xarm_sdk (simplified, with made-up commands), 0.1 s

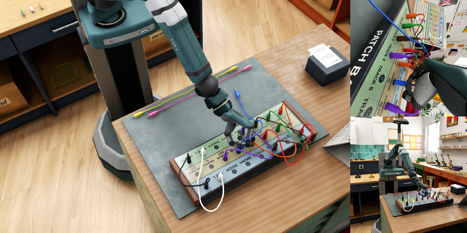R 733 223 94, 62 -32 -72, 46 89 1, 0, tips 17 39 105, 18 56 111, 7 45 62. Base. Camera 1245 -135 1147, -56 16 -81, 38 92 -7
arm.set_servo_cartesian([733.2, 222.9, 94.2, 179.5, 44.3, 152.3])
arm.set_gripper_position(0)
arm.move_thumb(16.5, 38.6, 104.7)
arm.move_index(18.1, 56.0, 110.8)
arm.move_middle(6.7, 45.1, 62.2)
base.move(0.0, 0.0, 0.0)

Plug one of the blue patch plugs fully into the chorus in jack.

arm.set_servo_cartesian([731.9, 221.3, 91.6, 180.2, 44.3, 152.8])
arm.move_thumb(20.7, 59.3, 90.8)
arm.move_index(24.3, 30.7, 89.2)
arm.move_middle(6.7, 45.2, 62.1)
base.move(-0.1, 0.0, 0.0)
